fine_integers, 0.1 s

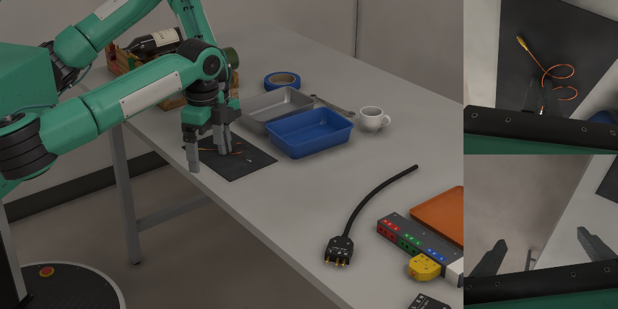R 641 -3 176, 0 0 -100, 0 100 0, 110. L 555 270 18, 17 -10 -98, 42 91 -2, 8. Camera 1190 -1077 882, -36 78 -51, 92 39 -5
64051,-268,17592,2,-31396,30,11000,55453,27013,1839,6366,28855,-967,800

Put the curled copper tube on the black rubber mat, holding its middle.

64063,-261,17579,2,-31406,14,11000,55460,27070,2734,6362,28859,-947,900
